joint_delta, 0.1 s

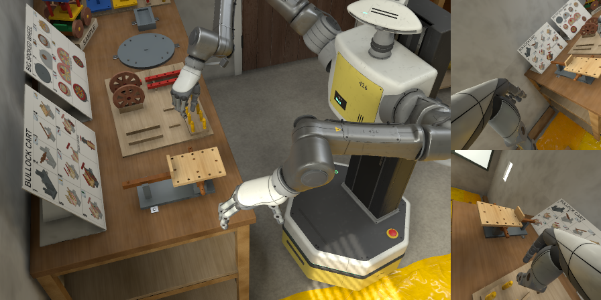R joints 122 81 -122 129 73 -35 55, 606 -231 128, 5 2 -100, 89 44 5, 12, tips 15 31 134, 16 71 135, 7 47 80, -11 43 71. L joints -52 146 70 78 128 -60 -4, 688 320 293, 0 0 -100, -86 52 0, 104, tips 9 10 133, 25 -112 135, 7 -113 135, -11 -113 131. Torso joints 542. Base. Camera 996 826 1174, -29 -60 -74, -88 47 -3

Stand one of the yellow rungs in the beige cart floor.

R442521486510443559466499t500500501i500500500m500500500r500500500 L499500499501499502500500 T501 B500500500
